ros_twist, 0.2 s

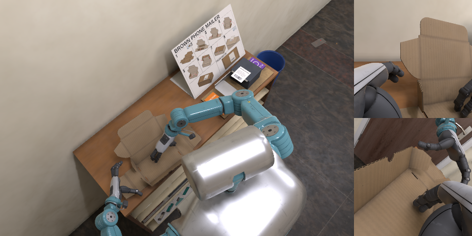R 417 -29 15, 5 3 -100, 4 100 3, 96, tips 15 -13 121, 21 106 124, 4 106 126. L 418 159 53, -5 -81 -59, -99 14 -10, 96, tips 15 36 106, 21 -130 107, 4 -131 108. Base. Camera -9 198 1223, 38 -29 -88, -69 -72 -6

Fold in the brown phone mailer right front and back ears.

right_twist: {linear: {x: 0.000, y: 0.000, z: 0.000}, angular: {x: 0.00, y: 0.00, z: 0.00}}
right_gripper: {position: 0.089}
right_thumb: {thumb_x: 0.000, thumb_y: 0.000, thumb_z: 0.000}
right_index: {index_x: 0.000, index_y: 0.000, index_z: 0.000}
right_middle: {middle_x: 0.002, middle_y: -0.005, middle_z: 0.003}
left_twist: {linear: {x: -0.005, y: -0.048, z: -0.052}, angular: {x: -0.04, y: 0.18, z: 0.18}}
left_gripper: {position: 0.096}
left_thumb: {thumb_x: 0.000, thumb_y: 0.000, thumb_z: 0.000}
left_index: {index_x: 0.000, index_y: 0.000, index_z: 0.000}
left_middle: {middle_x: 0.000, middle_y: 0.000, middle_z: 0.000}
cmd_vel: {linear: {x: 0.000, y: 0.000}, angular: {z: 0.00}}
